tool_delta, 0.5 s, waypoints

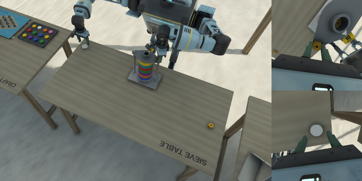R -404 1184 1175, 0 100 0, -91 0 41, 66. L 153 982 836, 0 100 0, -8 0 100, 29. Base. Camera 1241, 0 85 52, 100 -1 0

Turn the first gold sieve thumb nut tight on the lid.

R500501500500500500500 L501501501500501626471 B500500500
